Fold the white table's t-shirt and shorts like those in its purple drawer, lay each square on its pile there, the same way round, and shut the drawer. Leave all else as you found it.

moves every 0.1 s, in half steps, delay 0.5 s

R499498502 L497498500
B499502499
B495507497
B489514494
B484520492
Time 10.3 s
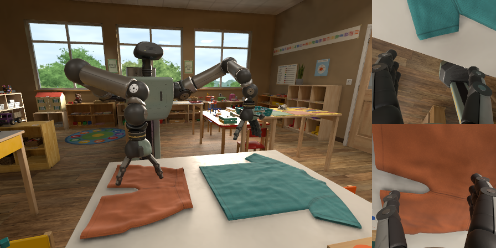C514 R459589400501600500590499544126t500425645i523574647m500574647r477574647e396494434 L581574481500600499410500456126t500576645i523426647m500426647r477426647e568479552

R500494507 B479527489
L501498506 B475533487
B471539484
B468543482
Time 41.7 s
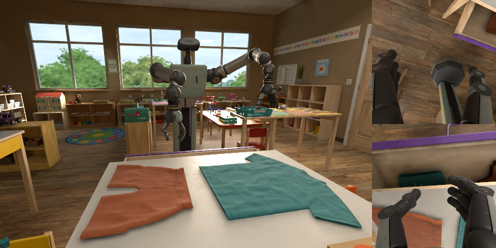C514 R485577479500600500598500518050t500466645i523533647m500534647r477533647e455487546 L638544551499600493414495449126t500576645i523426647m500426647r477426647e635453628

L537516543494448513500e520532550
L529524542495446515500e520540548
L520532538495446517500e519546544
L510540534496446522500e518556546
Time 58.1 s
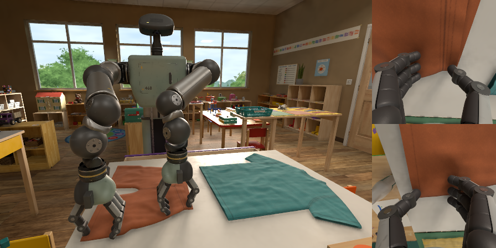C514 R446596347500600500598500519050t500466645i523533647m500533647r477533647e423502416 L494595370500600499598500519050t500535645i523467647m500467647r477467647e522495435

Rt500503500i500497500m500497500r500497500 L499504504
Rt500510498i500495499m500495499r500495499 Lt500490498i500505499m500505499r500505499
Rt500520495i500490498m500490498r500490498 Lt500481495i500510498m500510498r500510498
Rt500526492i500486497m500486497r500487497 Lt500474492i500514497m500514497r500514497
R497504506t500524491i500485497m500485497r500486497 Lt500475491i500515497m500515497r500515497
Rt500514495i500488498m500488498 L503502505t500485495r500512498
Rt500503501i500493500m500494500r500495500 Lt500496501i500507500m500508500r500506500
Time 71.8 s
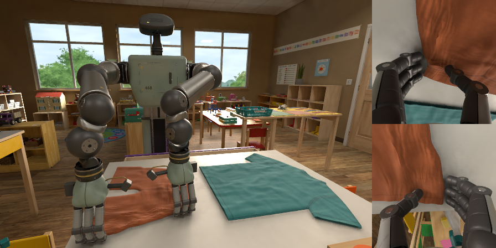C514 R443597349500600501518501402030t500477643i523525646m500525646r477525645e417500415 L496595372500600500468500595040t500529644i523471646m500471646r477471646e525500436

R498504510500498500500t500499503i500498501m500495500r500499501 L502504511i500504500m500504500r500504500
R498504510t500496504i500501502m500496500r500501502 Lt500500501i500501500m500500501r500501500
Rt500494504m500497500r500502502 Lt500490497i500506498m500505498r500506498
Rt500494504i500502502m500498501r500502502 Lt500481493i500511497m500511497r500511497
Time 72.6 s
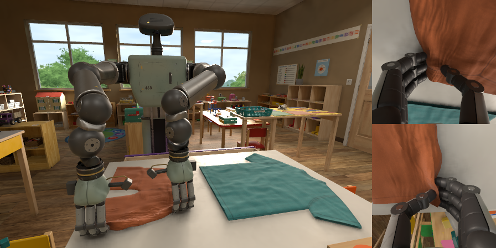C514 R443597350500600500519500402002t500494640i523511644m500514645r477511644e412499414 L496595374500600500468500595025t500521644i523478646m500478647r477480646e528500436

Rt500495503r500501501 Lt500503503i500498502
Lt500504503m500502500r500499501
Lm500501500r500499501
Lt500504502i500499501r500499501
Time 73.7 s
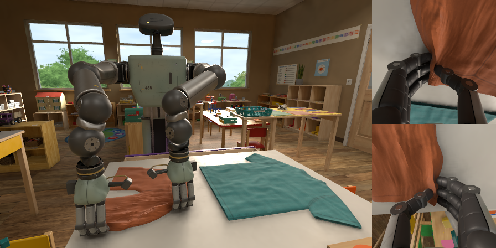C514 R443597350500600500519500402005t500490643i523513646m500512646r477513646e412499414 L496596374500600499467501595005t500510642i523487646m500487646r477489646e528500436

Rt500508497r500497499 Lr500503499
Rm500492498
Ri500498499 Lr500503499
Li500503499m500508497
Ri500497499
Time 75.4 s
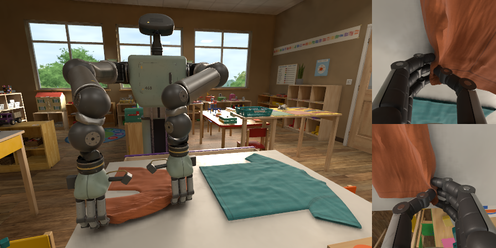C514 R443591352500600500519500402000t500495642i523504644m500512647r477504644e407495413 L495589375500600499467501595002t500507642i523493644m500488646r477495644e532496436

hold
hold
Rt500509496m500488496
hold
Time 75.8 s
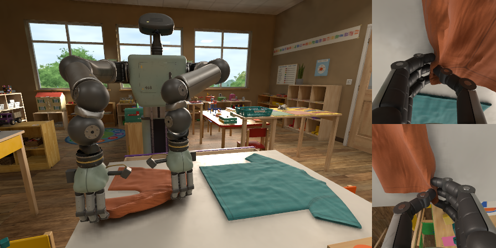C514 R442591353500600500519500402000t500495642i523504644m500512647r477504644e406495413 L495589375500600500468500595002t500507642i523493644m500488646r477495644e532494436

R499490508i500498500 L501494506500502500500
R500476512500498500500r500499500 L500488512500504500500
R499466516i500498499 L499482514498506500500
R498464522500498500500r500498499e484470501 L499482516498506500500
R495464526500496500500t500509495i500498499m500487495e479464502 L499482518498506498500e508482500
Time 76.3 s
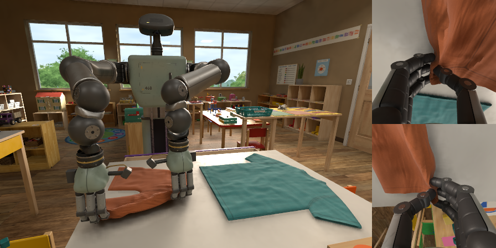C514 R442590353500600500519500402000t500495642i523503644m500512648r477502644e406494413 L495588375500600500468500595002t500507642i523493644m500488646r477495644e532494436

R497464528500496500500e479466502 L498484520498506498500e506476503
R496466532500496500500r500499500e479466504 L498482522498506500500e509480504
R495466536e477468506 L497484526500508500500
R495468540500496500500e470474507 L497486526498508500500
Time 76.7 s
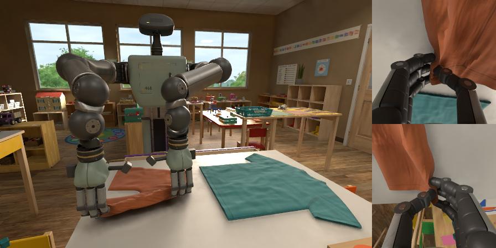C514 R442585355500600500520500402000t500496643i523502644m500512648r477502644e401489413 L495586377500600499471501596002t500507642i523493644m500488646r477495644e535492437

R496468544500496500500e472476507 L499486528498508500500
R495470550e476468510 L498488530498508500500
R494472552502496500500e475468512 L496488530498506500500e513488505
R493476556e471478511 L496488532498506500500e509478504
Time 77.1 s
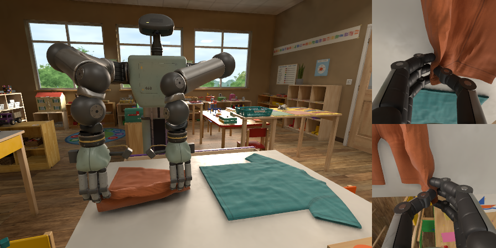C514 R441577361500600500523500403000t500496642i523501644m500512648r477501644e394481415 L494582382501600498476502597002t500507642i523493644m500488646r477495644e538487437

R493480560500496500500 L496490534498508500500e511476506
R492484562500496500500 L497494536498508498500
R492486564500496500500 L495496536500508498500t500492497
R494490566502496500500 L495498536500508500500
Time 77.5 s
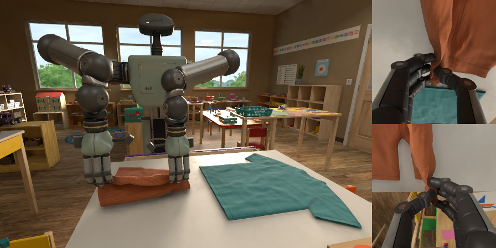C514 R440571370500600500525499403000t500496642i523501644m500512648r477501644e387474417 L494580387502600496481504598002t500507642i523493644m500488646r477495644e543485439

R494494566502494500500 L497498536498508500500
R494498564e482486511 L497500536498508500500m500509497r500502499
R494504566500496500500e488476512 L495502536498510500500t500492496i500503499m500510497
R494508566500496500500e486484510 L496506534498508500500
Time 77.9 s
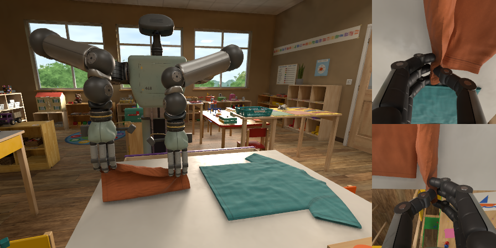C514 R439568383500600499528499404000t500496642i523501644m500512648r477501644e378471420 L493579394503600494487506599002t500507642i523493644m500487646r477495644e546481440

R492512562500496500500 L498508532498508500500
R493516560500496500500 L498510530498508500500i500502500
R493520556500496500500 L496510530498508498500
R494522552502496500500 L497512528498508498500r500502499
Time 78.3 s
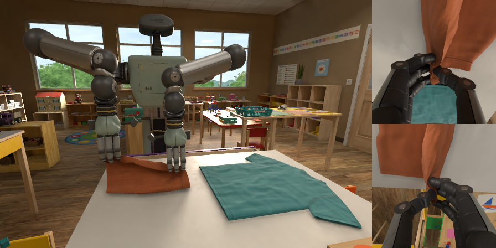C514 R437567398500600500532500405000t500496642i523501644m500512648r477501644e373468423 L491579402502600493494507600001t500506642i523493644m500487647r477495644e549481441

R495524550502496500500 L497512526498508500500
R495526546500496500500 L499514524498508500500t500492496
R496530540500496500500 L500514522498508500500
R497532536500496500500 L499514518498506500500
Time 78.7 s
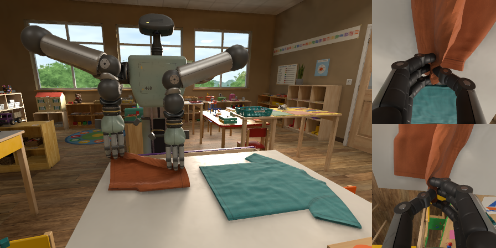C514 R436571411500600499535499406000t500496642i523502644m500512648r477501644e369470424 L491581409503600491500509600001t500506642i523494644m500487647r477496644e550481442

R496532532500496500500 L499516516498506500500e496502499
R497532526500496500500 L499516514498508500500e496502499
R498532522500496500500 L500514512498508500500e496512497
R499532518500496500500 L500514510498506500500e502514498
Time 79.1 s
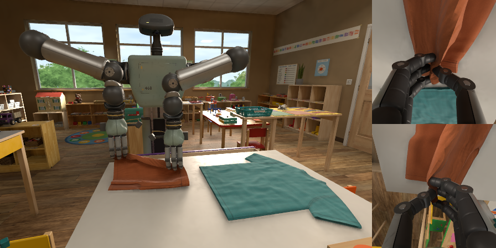C514 R435576420500600500537500407000t500496642i523502644m500512648r477501644e368474423 L490584413503599490506510599001t500506642i523494645m500487647r477496644e551483442

R499534514500496500500 L501518506498506500500r500502500e498522498
R500532510500496500500 L501518506498506498500e500524498
R499528506500496500500 L501512504498506500500i500503499
R499522506 L501510504r500502499
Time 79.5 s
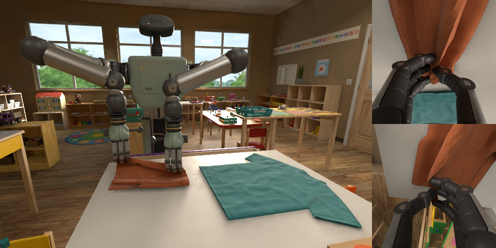C514 R434584426500600500540500408000t500496642i523503645m500512648r477501644e369478422 L489588416503599488512512599001t500506642i523494645m500487647r477496644e551484442

Lm500511496
hold
hold
R500496500
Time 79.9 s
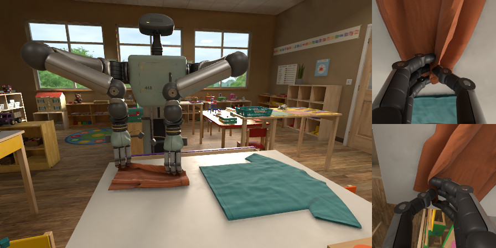C514 R434592428500600500543500409000t500496642i523503645m500512648r477501644e370483420 L489592417503599487516513598001t500506642i523494645m500487647r477496644e551488441

R501480492 L503490496
R503462486 L501482492
R503454482 L502476490
R504454480 L501478492
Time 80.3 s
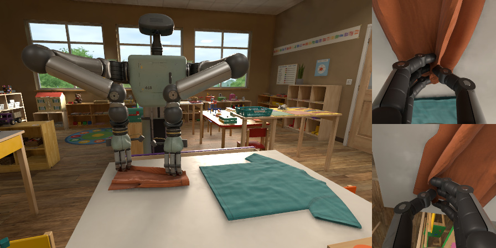C514 R434593428500600500543500410000t500496642i523503645m500512648r477501644e371484420 L489592417502599487516513598001t500506642i523495645m500487647r477497644e551489441

R504454476 L500478490
R505454472 L500480488
R506456469 L501480486
R506458467 L503480484
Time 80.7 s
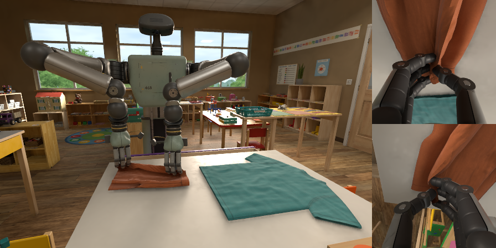C514 R434585425501600500543500410000t500496642i523503645m500512648r477501644e369480421 L489589415502599487516513598001t500506642i523495645m500487647r477497644e551487441

R507458461 L503482482
R508460457 L503484482
R507466454 L503484482
R507470452 L503486482
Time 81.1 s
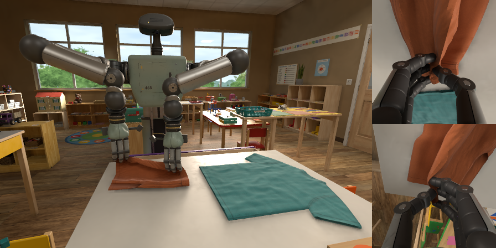C514 R435577419500600500543500410000t500496642i523502644m500512648r477501644e368474423 L489585412502599487516513598001t500506642i523495645m500487647r477497644e551484442

R508474449e521482498 L504488480
R508476449 L504488480
R509480453 L503490482e490490498
R506486458 L503494484
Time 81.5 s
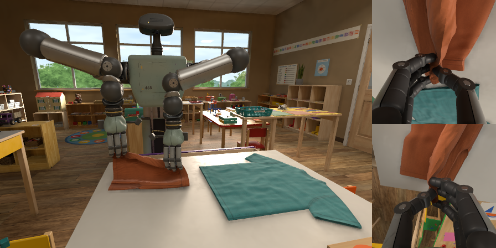C514 R436569409500600500543500410000t500496642i523502644m500512648r477501644e369470423 L490582408502599487516513598001t500506642i523495644m500487647r477497644e551482442

R504490466 L502496488
R502494478 L501496492
R501498494
R500500508 L501500504
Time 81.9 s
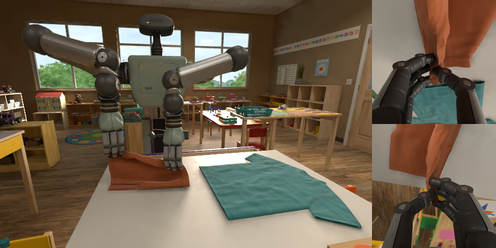C514 R438564397500600500543500410000t500496642i523502644m500512648r477501644e373467423 L491580403502599487516513598001t500506642i523495644m500487647r477497644e550481442

R498502522 L500502510
R496506532 L499502514
R496510540 L499502518
R496512544 L500504520
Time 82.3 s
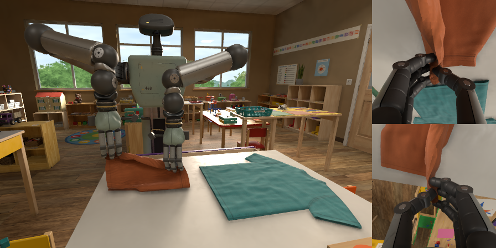C514 R438563393500600500543500410000t500496642i523502644m500512648r477501644e375467422 L491579401502599487517513598001t500506642i523495644m500487647r477497644e550480442

R495516546 L500506520
R496518544e494506501 L498506520
R496520544 L498506520
R494524542 L500508520
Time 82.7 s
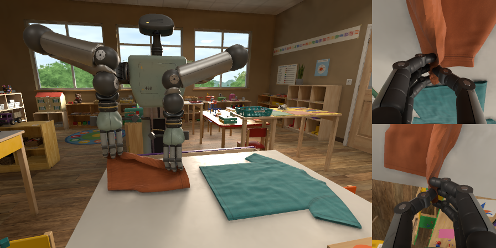C514 R438565400500600500543500410000t500496642i523502644m500512648r477501644e372468423 L491580404503599486517513598001t500506642i523495644m500487647r477497644e550481442

R495528540 L501508518
R497528538 L499510518
R496528534 L499510516
R496530530 L499510516
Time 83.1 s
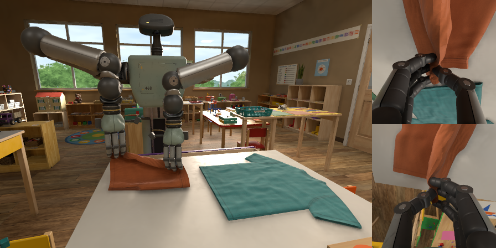C514 R436570409500600500543500410000t500496642i523502644m500512648r477501644e370470423 L490582408503599486517513598001t500506642i523495644m500487647r477497644e551482442

R497530528 L499512516
R497530524 L499514514
R498530522 L500514512
R498530520e505514495 L500514510
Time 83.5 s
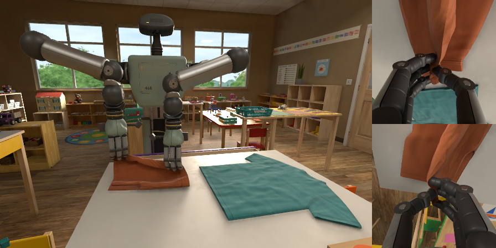C514 R435576416500600500543500410000t500496642i523502644m500512648r477501644e369474423 L490584411503599486516513598001t500506642i523495644m500487647r477497644e551483442

R497528514 L500512510
R500524510 L500512508
R498524510 L499512506
R499524508 L499512506
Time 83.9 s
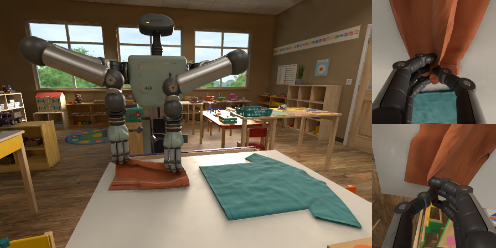C514 R435583420500600500543500410000t500496642i523502644m500512648r477501644e369478422 L490587414503599487516513598001t500506642i523495644m500487647r477497644e552486442

R499524506 L501512506
R501520506 L501510504
R501512506 L502506502
Le496494499
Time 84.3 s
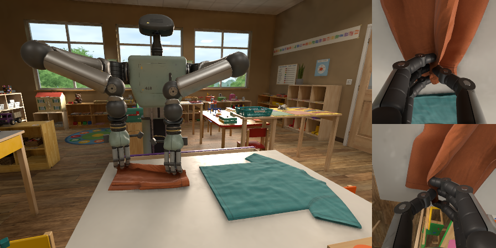C514 R434589423500600500543500410000t500496642i523502644m500512648r477501644e370482421 L489590415502599487516513598001t500506642i523495644m500487647r477497644e551488441

hold
hold
R500498500
Rt500509496
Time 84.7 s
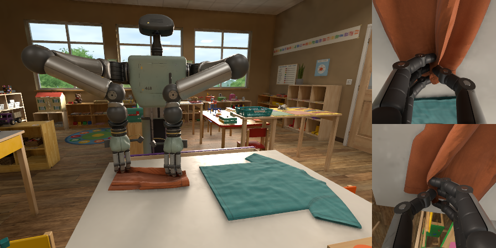C514 R434593424500600500543500410000t500496642i523502644m500512648r477501644e370485420 L489593416502599487516513598001t500506642i523495644m500487647r477497644e551490441

Rt500505497i500501500m500490496r500502500 Lt500495498i500499500m500508497r500499500
R501498504t500499501i500505502m500494498r500506502 L501498504t500502501i500496501m500504499r500494502
R499496508t500490503i500511503m500500499r500512503 L500496508t500510503i500491502m500499500r500489503
R499496508t500493503i500507503m500497499r500507503 L499496508t500508503i500494502m500501500r500492503
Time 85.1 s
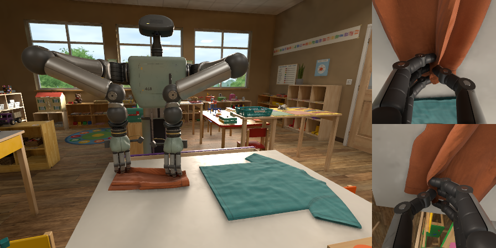C514 R434593424500600500543500410000t500496642i523502644m500512648r477501644e370485420 L489593416503599487516513598001t500506642i523495644m500487647r477497644e551488441

R500496508t500489502i500509502m500501499r500508502 L498496510t500512502i500493501m500498499r500491501
R500496510t500495500i500502500m500500499r500502500 L498496510t500505501i500498500m500500499r500497500
R500498510t500495500i500504500m500504500r500504500 L498496510t500505500i500496500m500496500r500496500
R500498510t500499500i500500499m500501500r500501500 L498498510t500501500i500498500m500498500r500499500
R500498510t500497500i500504500m500504500r500504500 L500498510t500504500i500495500m500495500r500495500
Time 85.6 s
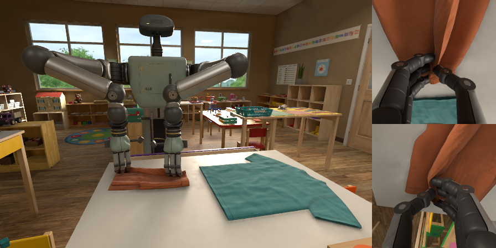C514 R434593424500600500543500410004t500490644i523509646m500511647r477509646e370485421 L489592416503599487516513598007t500511644i523489646m500487647r477489646e551488441

R498498510t500499500i500502500m500502500r500502500 L500498510t500501500i500498500m500498500r500498500
R498498510t500496500i500505500m500505500r500505500 L500498508t500505500i500495500m500495500r500495500
R500498508t500499500i500501500m500501500r500502500 L499500508t500502500i500498500m500498500r500499500
R500500508t500496500i500504500m500504500r500504500 L499500508t500505500i500495500m500495500r500496500
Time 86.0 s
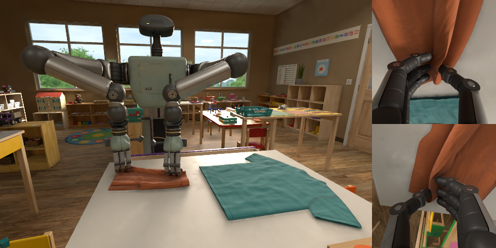C514 R434593426500600500543500410010t500485645i523513647m500513647r477512647e370485421 L489592418502599487516513598014t500517645i523485646m500485646r477485647e551488441

R500500508t500493500i500507500m500506500r500506500 L500498508t500507500i500493500m500493500r500493500
R499498506t500490500i500510500m500510500r500510500 L501498506t500509500i500491500m500491500r500490500
Rt500489500i500511500m500510500r500510500
Lt500505500
